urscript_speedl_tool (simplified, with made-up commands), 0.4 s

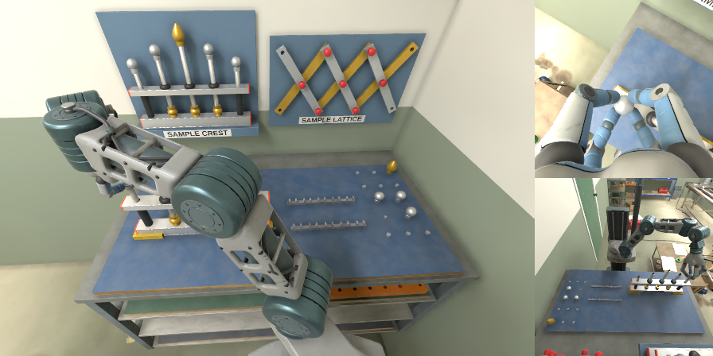R -372 426 456, -26 89 37, 94 32 -12, 24, tips 0 -21 157, 22 0 157, 0 22 157, -21 0 157. Base. Head -4 43. Camera 684, 0 68 73, 100 0 0

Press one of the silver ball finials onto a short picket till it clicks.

speedl(in_tool([0.002, -0.003, -0.011, 0.00, 0.00, 0.00]), a=5)
rq_move(239)
set_thumb([-0.003, -0.002, 0.003])
set_index([-0.006, -0.005, -0.006])
set_middle([-0.008, 0.004, 0.009])
set_ring([0.000, 0.000, 0.000])
set_base([0.000, 0.000, 0.000])
set_head([0.00, 0.00])
